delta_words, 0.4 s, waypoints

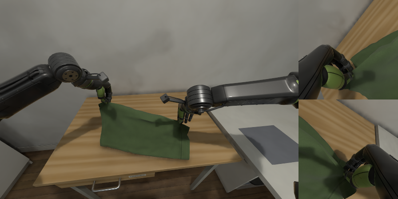R 150 392 335, -2 99 -10, 18 10 98, 0, tips 16 48 121, 19 58 126, 4 53 124, -13 51 122, -28 52 109. L -201 309 384, -1 100 -3, -24 -3 -97, 0, tips 16 -45 122, 19 -59 125, 4 -54 124, -13 -52 122, -27 -53 110. Base. Head -6 38. Camera 1325, 0 61 79, 100 0 0

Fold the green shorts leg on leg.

R right 2 down 26 away 25 cw 3t503521489i500481492m500495498r500500500 L right 5 down 42 away 54 tipaway 2 cw 2t503479489i500518493m501506497r500500500l500500500 B500500500
